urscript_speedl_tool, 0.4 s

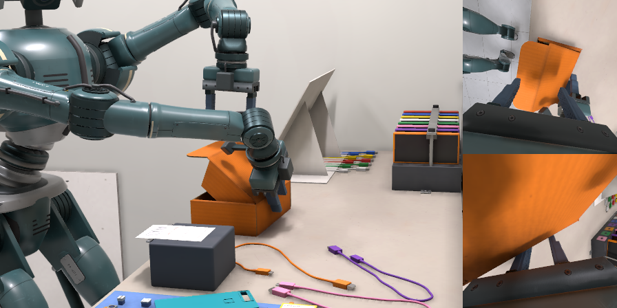R 86 379 1464, 22 80 56, 29 -60 75, 35. L -11 230 1523, -6 100 1, 93 6 -37, 76. Base. Camera 432, -1 19 98, 100 3 0

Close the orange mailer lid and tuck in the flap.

speedl(in_tool([-0.001, -0.001, 0.000, 0.00, -0.01, 0.01]), a=5) # right
rq_move(174) # right
speedl(in_tool([-0.001, 0.007, 0.017, 0.04, 0.00, 0.02]), a=5) # left
rq_move(78) # left
set_base([0.000, 0.000, 0.000])
